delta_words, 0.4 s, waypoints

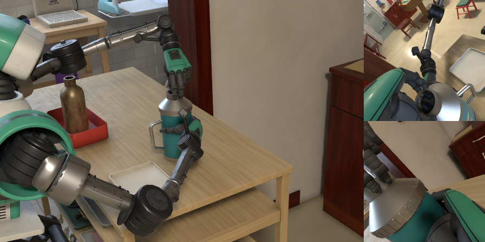R -59 719 1503, -62 21 75, 77 -1 64, 96, tips 16 -10 123, 22 106 124, 5 101 127, -12 101 122, -28 99 105. L -60 602 1504, 0 100 0, -28 1 96, 47, tips 14 -16 124, 24 -78 125, 6 -78 125, -10 -42 56, -22 -42 51. Base. Camera 834, -3 42 90, 100 6 0

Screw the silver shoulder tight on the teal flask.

R right 1 down 2 tipaway 0 close 12t496529502i499474505m500487500r500493501l500501500 L left 1 up 1 away 1 cw 3 open 6t499503500i500496500m500496500r500501500l501501501 B500500500
